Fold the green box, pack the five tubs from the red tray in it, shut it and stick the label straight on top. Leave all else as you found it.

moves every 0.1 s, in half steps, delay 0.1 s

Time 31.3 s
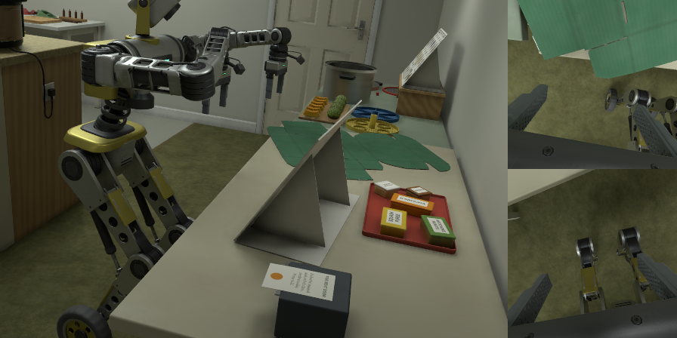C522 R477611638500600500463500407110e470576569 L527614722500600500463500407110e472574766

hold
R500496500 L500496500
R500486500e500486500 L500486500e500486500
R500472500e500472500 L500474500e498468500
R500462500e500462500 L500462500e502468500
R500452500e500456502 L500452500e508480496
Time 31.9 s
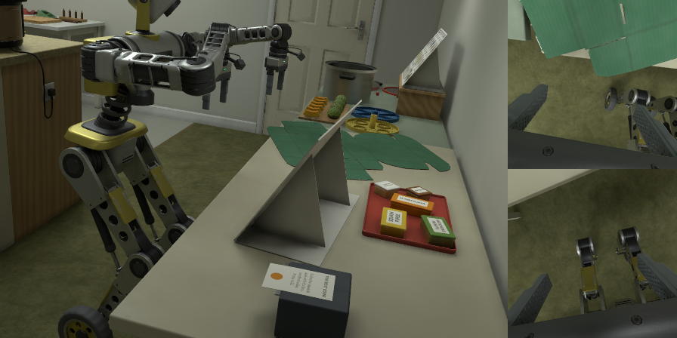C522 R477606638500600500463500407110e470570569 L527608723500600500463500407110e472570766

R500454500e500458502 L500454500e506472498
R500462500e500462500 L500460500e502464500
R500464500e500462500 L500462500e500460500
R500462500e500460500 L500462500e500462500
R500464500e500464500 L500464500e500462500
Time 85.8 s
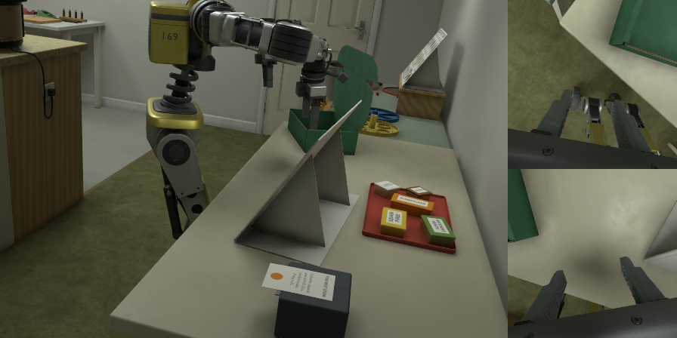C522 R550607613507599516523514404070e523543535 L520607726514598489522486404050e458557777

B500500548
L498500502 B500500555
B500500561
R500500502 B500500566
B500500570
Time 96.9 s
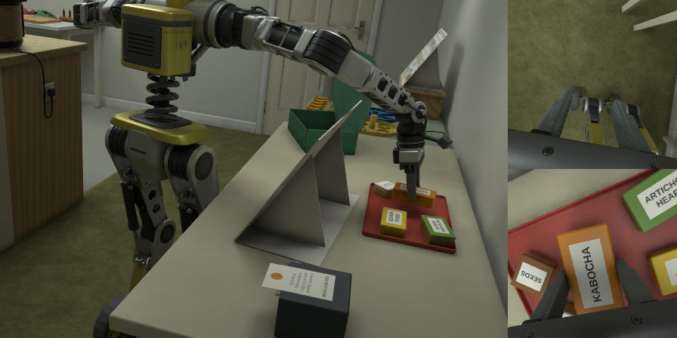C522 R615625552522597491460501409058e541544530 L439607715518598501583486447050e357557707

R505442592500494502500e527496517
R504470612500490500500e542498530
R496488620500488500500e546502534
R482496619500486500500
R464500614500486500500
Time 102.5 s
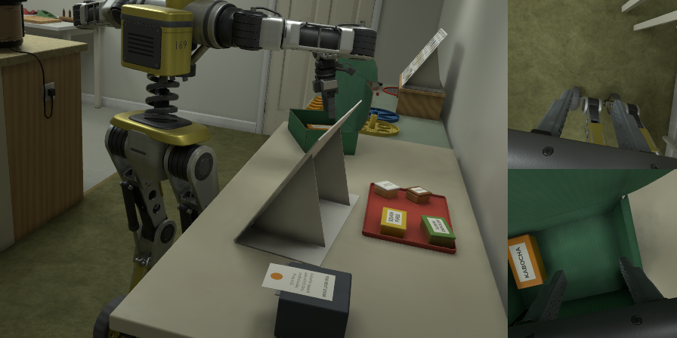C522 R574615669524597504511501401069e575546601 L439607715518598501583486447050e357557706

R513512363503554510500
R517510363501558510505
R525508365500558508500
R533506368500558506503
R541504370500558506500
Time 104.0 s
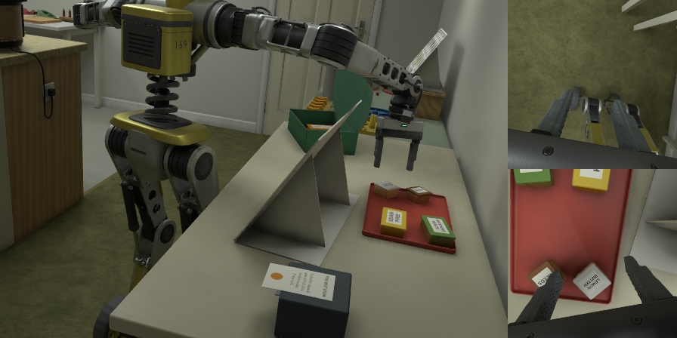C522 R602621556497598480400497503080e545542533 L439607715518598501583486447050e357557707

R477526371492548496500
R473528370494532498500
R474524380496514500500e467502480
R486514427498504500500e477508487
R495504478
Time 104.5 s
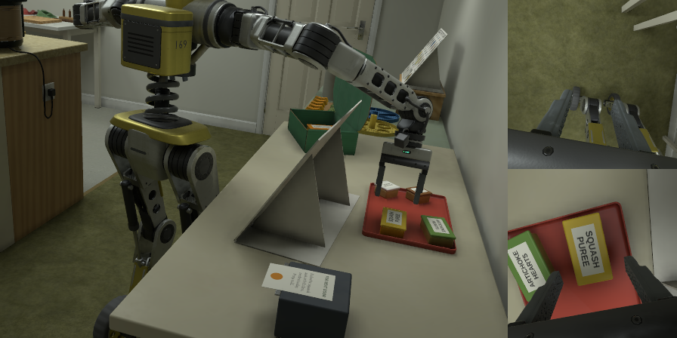C522 R596627526493597477404499528080e537542528 L439607715518598501583486447050e357557706

R500500500
hold
hold
hold
R498524496
R497546488
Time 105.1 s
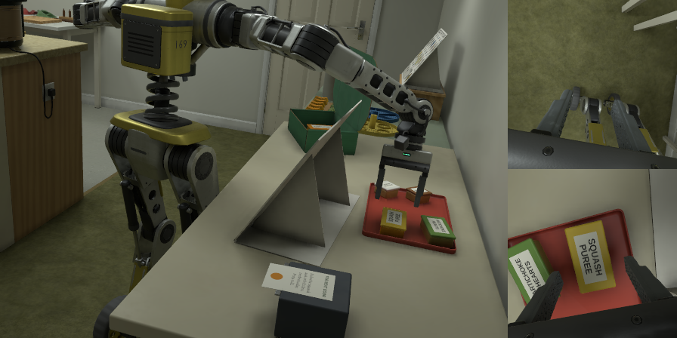C522 R596629524493597477404500528080e536543527 L439607715518598501583486447050e357557706

R497554486
R497550488
R498530494
hold
R500500500
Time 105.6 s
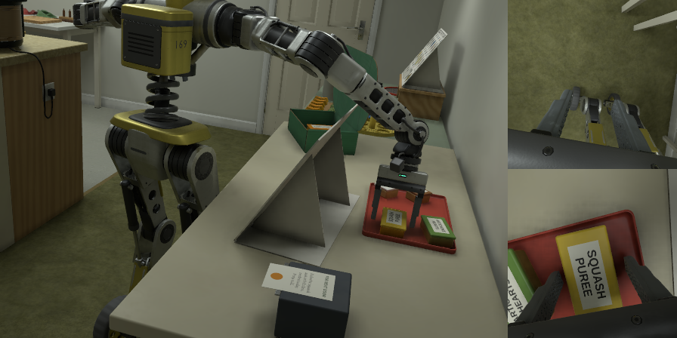C522 R596639522493597477404500528080e539546529 L439607715518598501583486447050e357557706

R500500500500500498470
hold
hold
hold
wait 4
R500448504
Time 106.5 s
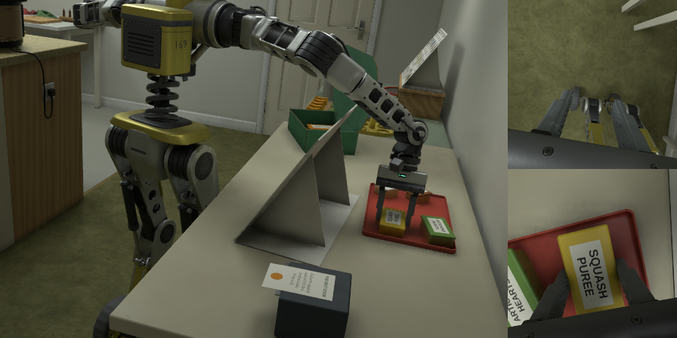C522 R596639522494597477404500528058e539546529 L439607715518598501583486447050e357557706

R501398512
R504390536500498502500e477466489
R511408565500492502500e494480498
R517442593504480502500
R518474613506468502500
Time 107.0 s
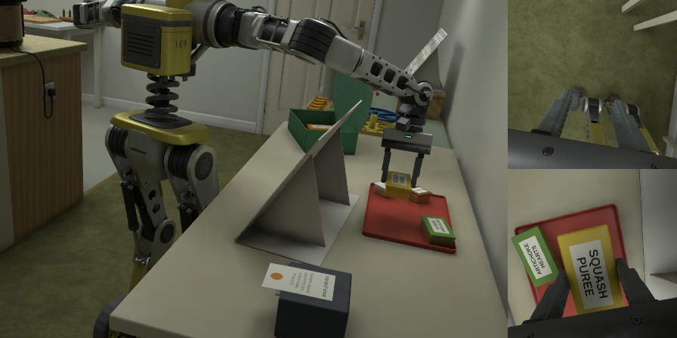C522 R598616535495597478402500521058e535539527 L439607715518598501583486447050e357557707

R520494621508458502500
R520500623508454502500
R512502623508452502500e545514528
R504502622506452502500
R492500622506454500500
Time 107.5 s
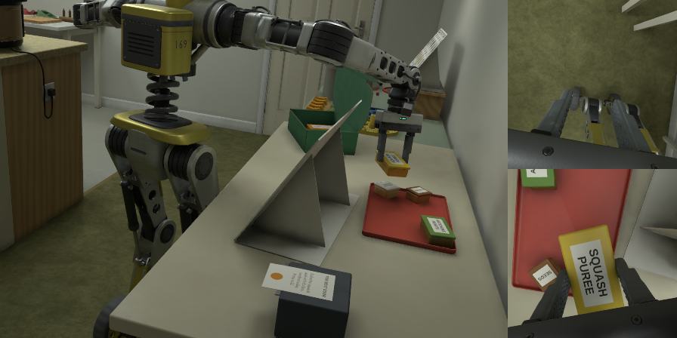C522 R601615566500598482402497482058e544540532 L439607715518598501583486447050e357557707

R478500619506454500500
R466500616506452500500
R458500614506452498500
R452500612504454498500
R450500610502454498500
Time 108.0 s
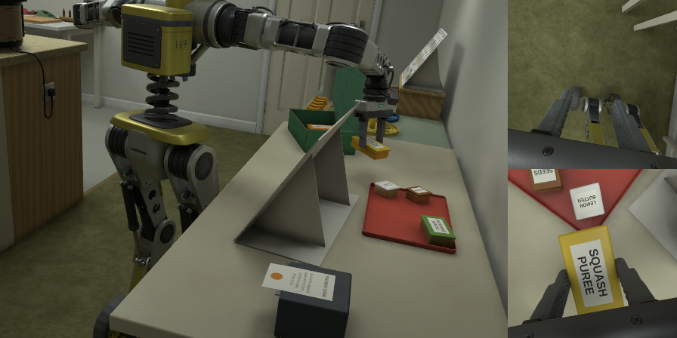C522 R592615598508599489420500440058e555542541 L439607715518598501583486447050e357557707

R452500612502452498500
R456500614502452498500
R462498614500454496500
R468498616500454496500
R478500619500452494500e541512602
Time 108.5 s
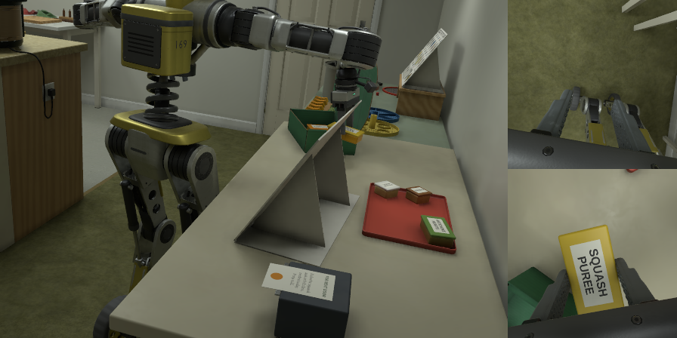C522 R579615630515599495455502411058e567545560 L439607715518598501583486447050e357557707

R484500621500452494500e532506608
R490496622498454494500e524504611
R492498622498454494500
R494498622498456492500
R494496622498460492500
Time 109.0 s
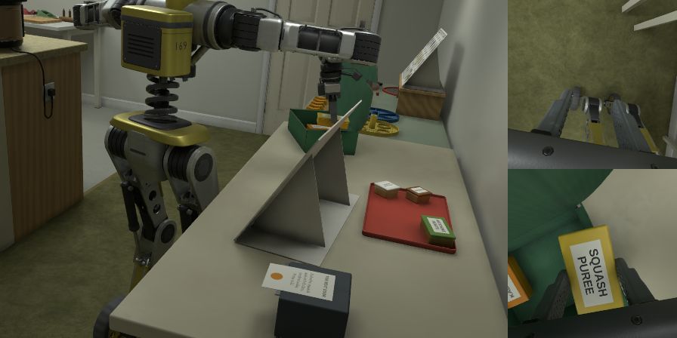C522 R575615667522598502502501400058e575548596 L439607715518598501583486447050e357558707

R492498622498474496500
R492500612500488498500
R494500568
R499498522
hold
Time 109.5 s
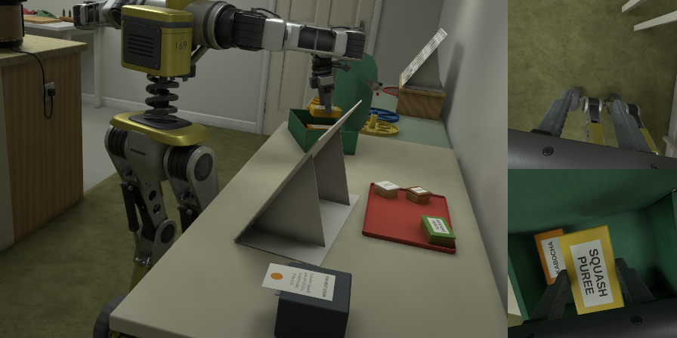C522 R573615690524597504515500401058e571550617 L439607715518598501583486447050e357558707

R502500496500500500500
R500500498
R502504500
R512526501
R522550503e496514504
R524560503
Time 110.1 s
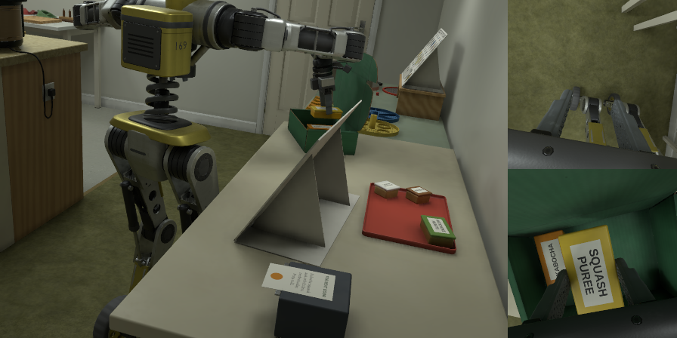C522 R575619689524597503516500401058e570552618 L439607715518598501583486447050e357557707

R522562503
R514564501
R506560500
R502548500
R500532500
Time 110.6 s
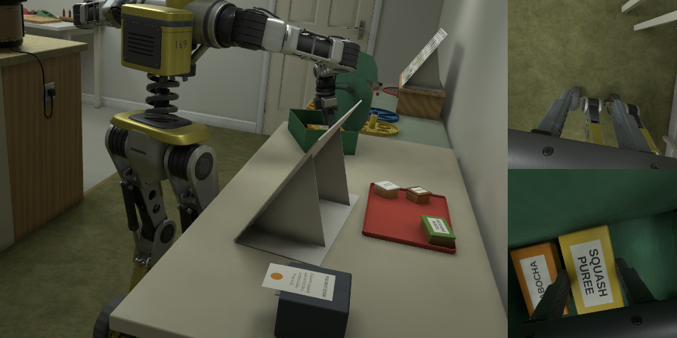C522 R579636690524597503515500401058e568560620 L439607715518598501583486447050e357557706

R500516500
R500508500500500500510
R500508500500500500507
hold
hold
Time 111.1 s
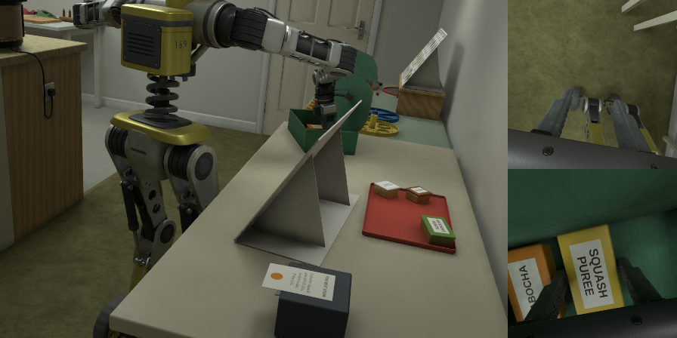C522 R579640690524597504516500401065e567561621 L439607715518598501583486447050e357557707

hold
hold
R490446497e511470489
R480392491e521442473
R480380467500502500500
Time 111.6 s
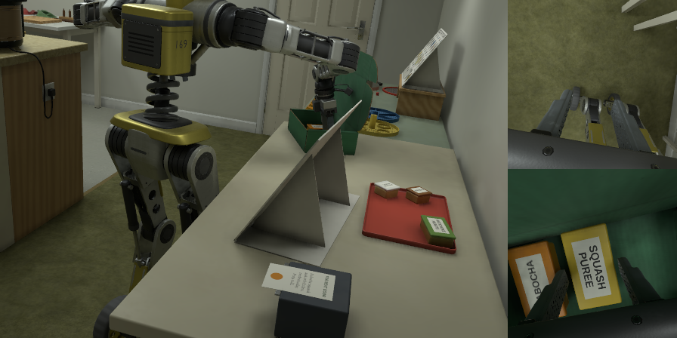C522 R577628690524597504516500401065e570554618 L439607715518598501583486447050e357557707

R485400437500506502500
R493440404502520504500
R500480378502532506500
R503502368502540508500
R505512366500544508504e496494382
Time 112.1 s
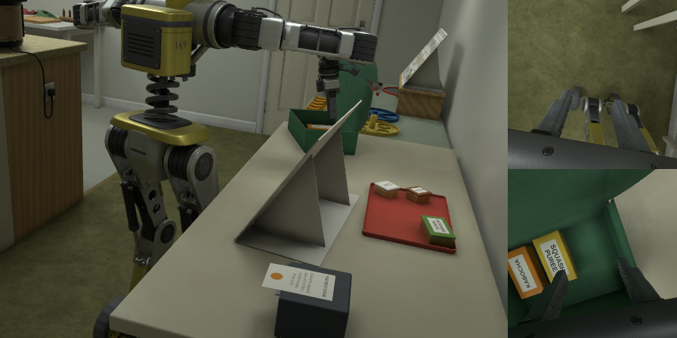C522 R576614663521598501494503400065e575548591 L439607715518598501583486447050e357557707

R507514368500544506500e486490383
R509514368500546506500e476490383
R517512369500546506500e466490388
R529508371500544504505
R541506376498544504500
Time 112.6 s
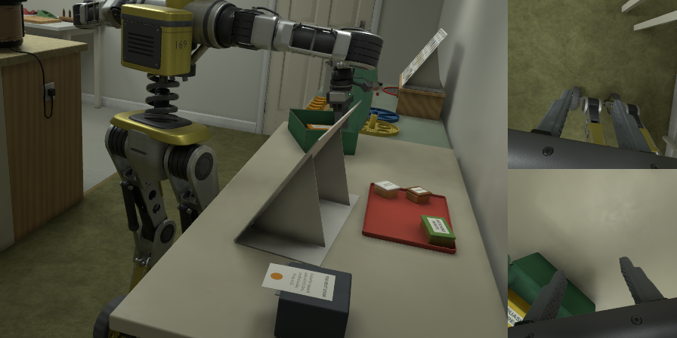C522 R581617626515599494453502412074e567545560 L439607715518598501583486447050e357557706

R550504380498544504503
R558500385498544502500
R562500385496544502500
R562500385496544502500e466496458
R562500385496544500500e470502464
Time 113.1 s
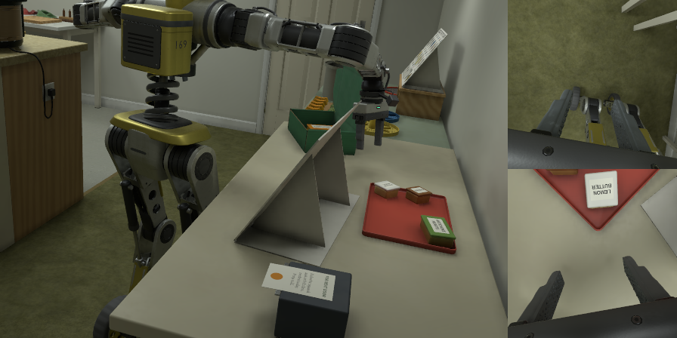C522 R595618597509599488423499436077e558542545 L439607715518598501583486447050e357557706

R562498385496544500500
R562500385496544498503
R562500387494544498500
R560500385494544498500
R552504383494544498500
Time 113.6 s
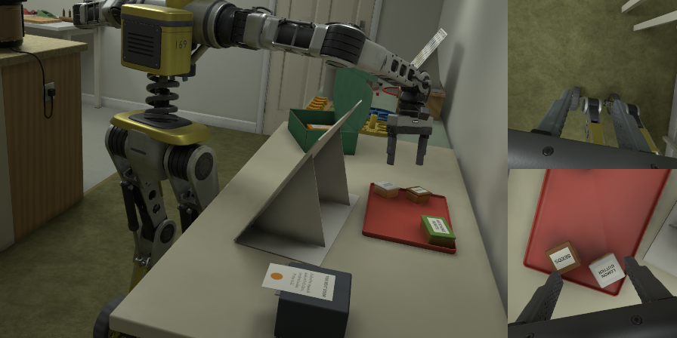C522 R613618566503598481403498475080e553542540 L439607715518598501583486447050e357557706

R542512380492542496500
R526520377492534496500
R510528376494526498500
R496536378496514498500e502514502 Le500500500
R490536387
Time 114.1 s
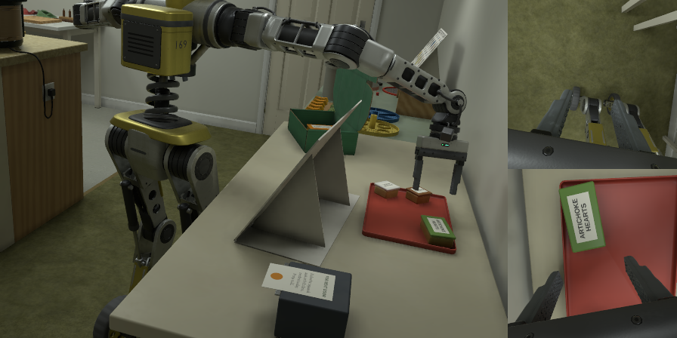C522 R621624528498597476400499508080e555543542 L439607715518598501583486447050e357557706

R494522432
R499506478
R500500500500500500500
hold
hold
R500526496
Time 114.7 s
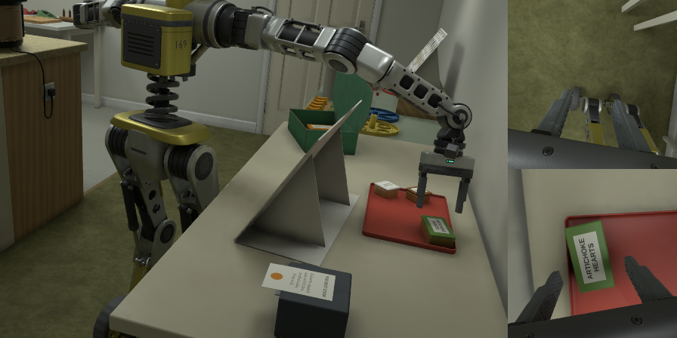C522 R620627519498597476400500508080e556545543 L439607715518598501583486447050e357557706

R501548490
R503544490
R503532490
R503526490
R500522494
